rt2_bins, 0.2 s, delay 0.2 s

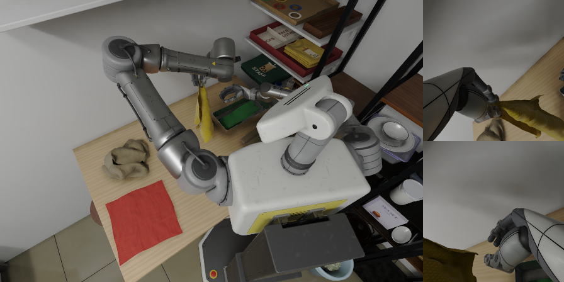R 687 28 215, -25 91 -32, 96 26 0, 24, tips 15 31 134, 25 71 135, 7 71 135, -11 71 132. L 598 163 418, -11 22 -97, -90 -44 0, 0, tips 17 -41 136, 25 -54 136, 7 -54 137, -11 -51 131. Base. Camera -163 246 1087, 55 -10 -83, -16 -99 2

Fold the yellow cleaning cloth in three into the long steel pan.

0 130 133 130 130 128 125 196 128 128 128 128 128 128 128 128 128 128 128 128 129 126 128 127 129 140 255 128 128 128 128 128 128 128 128 128 128 128 128 128 128 128
